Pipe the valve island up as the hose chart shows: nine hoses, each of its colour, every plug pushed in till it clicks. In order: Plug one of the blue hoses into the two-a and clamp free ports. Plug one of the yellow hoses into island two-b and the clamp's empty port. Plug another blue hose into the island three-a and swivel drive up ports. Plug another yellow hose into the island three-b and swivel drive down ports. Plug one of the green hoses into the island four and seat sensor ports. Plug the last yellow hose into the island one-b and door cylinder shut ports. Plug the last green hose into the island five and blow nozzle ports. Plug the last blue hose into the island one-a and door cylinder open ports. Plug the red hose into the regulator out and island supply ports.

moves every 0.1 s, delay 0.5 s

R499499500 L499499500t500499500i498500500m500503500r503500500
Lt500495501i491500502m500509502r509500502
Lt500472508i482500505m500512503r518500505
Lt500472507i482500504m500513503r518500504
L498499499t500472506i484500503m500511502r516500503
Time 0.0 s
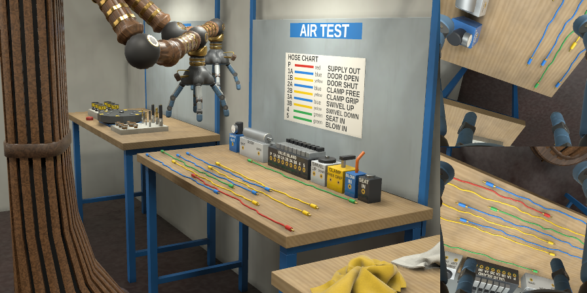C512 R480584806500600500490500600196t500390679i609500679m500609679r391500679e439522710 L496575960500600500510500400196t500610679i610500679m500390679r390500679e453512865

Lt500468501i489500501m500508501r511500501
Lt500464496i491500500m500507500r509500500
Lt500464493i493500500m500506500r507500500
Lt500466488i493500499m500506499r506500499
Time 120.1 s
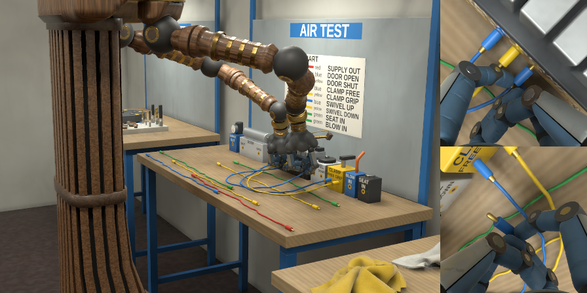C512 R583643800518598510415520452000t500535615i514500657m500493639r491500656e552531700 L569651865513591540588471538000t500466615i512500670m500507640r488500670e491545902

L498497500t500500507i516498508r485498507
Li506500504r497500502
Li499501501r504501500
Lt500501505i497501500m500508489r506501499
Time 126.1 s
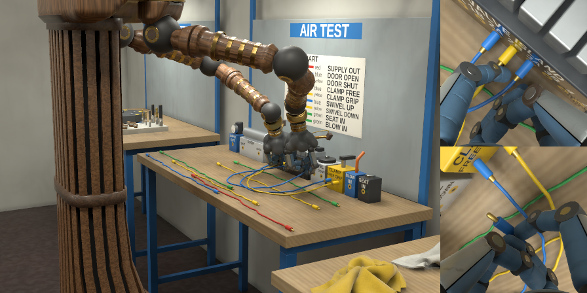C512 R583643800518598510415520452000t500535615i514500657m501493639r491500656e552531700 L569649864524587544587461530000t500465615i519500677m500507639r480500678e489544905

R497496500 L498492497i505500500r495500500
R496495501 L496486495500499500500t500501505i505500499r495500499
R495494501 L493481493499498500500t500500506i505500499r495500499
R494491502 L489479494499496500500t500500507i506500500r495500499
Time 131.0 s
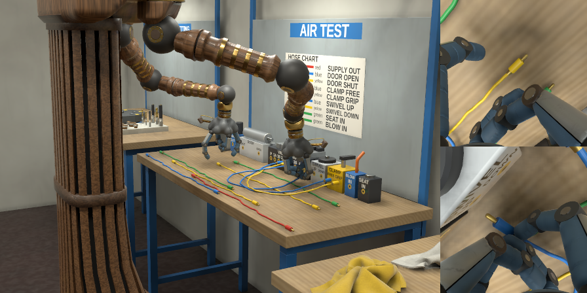C512 R583655826513599507413515454000t500536615i514500657m501494639r491500656e557542726 L502646904492599515454483587000t500465615i564500679m500507638r436500679e419565947

Lt500501507
hold
hold
R499499499
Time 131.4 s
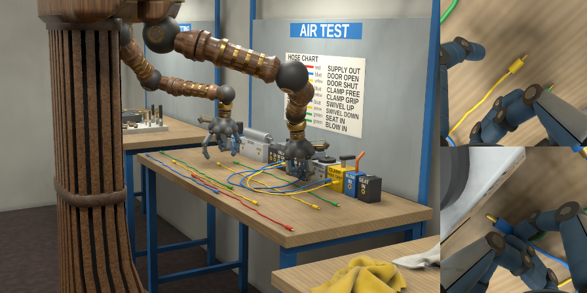C512 R584656827513599507412514454000t500536615i514500657m501493639r491500656e557543729 L502646904492599515454483587000t500465614i564500679m500507638r436500679e419565947

hold
R500499499 Lt500501506
Lt500501507
Lt500501507
Rm499496494
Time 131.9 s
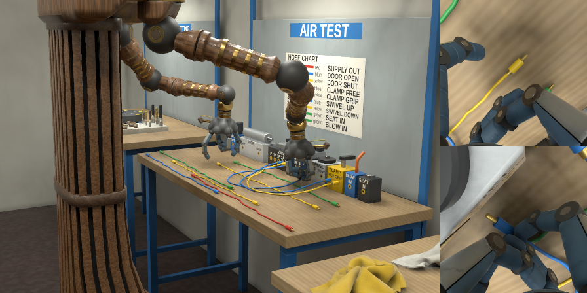C512 R584656827513599507412514454000t500536615i514500657m501494639r491500656e557543728 L502646904492599515454483587000t500465614i564500679m500507638r436500679e419565947

R500499500i496500497r505500496
R501498501t500498503m499496494
R502498502
R503499503 Lt500501506
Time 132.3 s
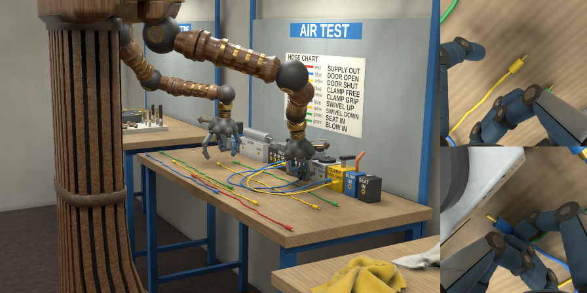C512 R584656827513599507412515454000t500536615i514500657m501493639r491500656e557543728 L502646904492599515454483587000t500465615i564500679m500507639r436500679e419565947

R504499503t500499504 Lt500501507
R504499502t500499505 Lt500501507
R504498501r504500496
R503496501500500499500t500499506
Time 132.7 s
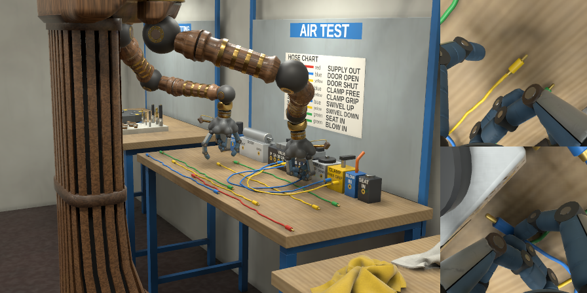C512 R585656827513599507412515455000t500535615i514500657m501494640r491500656e557543729 L502646904492599515454483587000t500465614i564500679m500507638r436500679e419565947

R502493501501500497500t500499507
R501492500502500496500t500499506i496498497
R502492500503500496500t500498503 Lt500501506
R503493501502500496500i497499498m500496494
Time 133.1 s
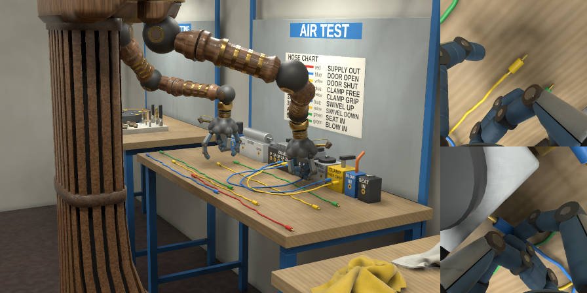C512 R587656828513599507412514454000t500535614i514500657m500493639r491500656e558543730 L502646904492599515454483587000t500465615i564500679m500507639r436500679e419565947

R504496501501500497500i497498498r503499498 Lt500501507
R505498502t500499504
R504498501501500499500t500499505
R501498500
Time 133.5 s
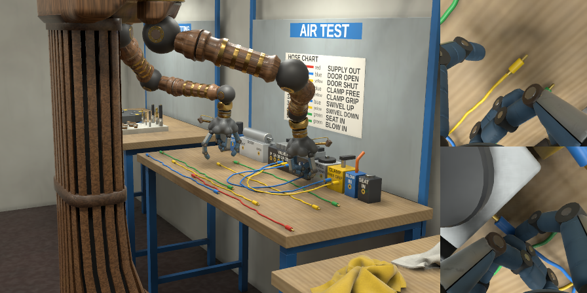C512 R587654829516598508413518455000t500535615i514502657m500494640r491502656e558542729 L502646904492599515454483587000t500465614i564500679m500507638r436500679e419565947

R499498499t500500506i498498499
R498499498t500500507r501498499 Lt500501506
Lt500501507
Lt500501507
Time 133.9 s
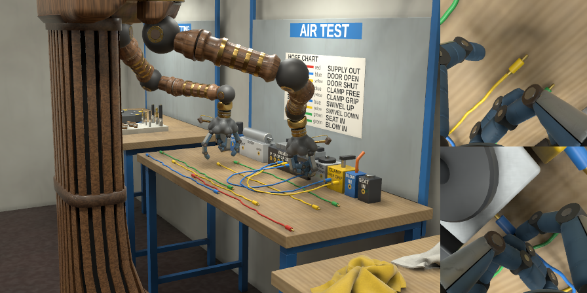C512 R589653829519598510413522455000t500534614i514503657m501493639r490503657e558542728 L502646904492599515454483587000t500465615i564500679m500507638r436500679e419565947

Rt500498503
hold
Ri505500503r495500504
Ri506499504r494499504
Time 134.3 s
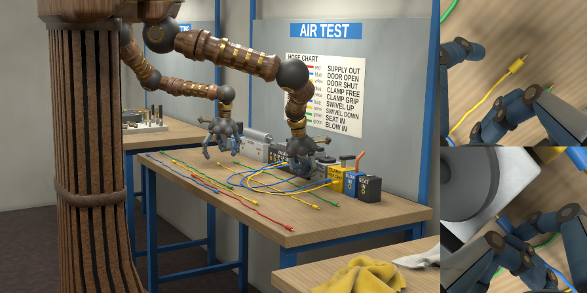C512 R588653829520597510414523455000t500535615i514503657m501493639r490502657e558542727 L502646904492599515454483587000t500465615i564500679m500507639r436500679e419565947

Rt500499505i505497504r494498505 Lt500501506
Ri498497501r497498503 Lt500501507
Rt500500506i497499500r503499500 Lt500501507
Rt500500507i497500500r503500500
Ri497501500r503500500
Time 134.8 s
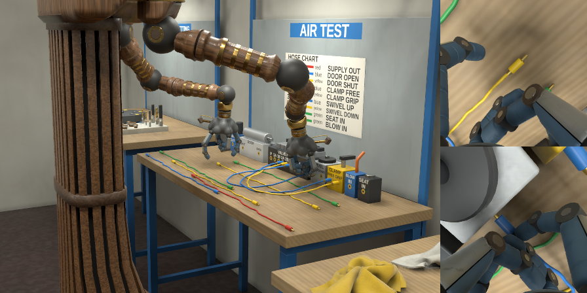C512 R588653829520597510414523455000t500534614i515502657m501493640r489502657e558542727 L502646904492599515454483587000t500465614i564500679m500507638r436500679e419565947

Ri497501500r503500500
Rt500498503i497501500m499496494r503500500
Ri497500500r503500500 Lt500501506
Ri497500500r503500500 Lt500501507
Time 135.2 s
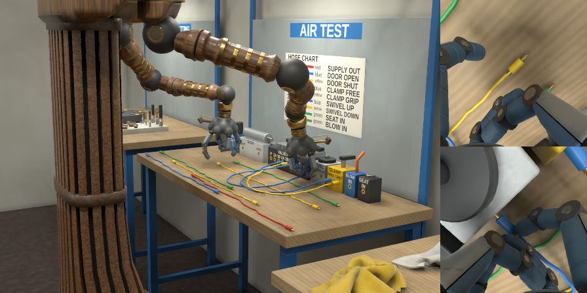C512 R588653829520597510414523455000t500535615i517500661m501493639r485500662e558542727 L502646904492599515454483587000t500465615i564500679m500507639r436500679e419565947

Ri497499500r503500500 Lt500501507
Rt500499504i497498500r503500500
Rt500500507i493498500m500492490r503500502
Ri493497500
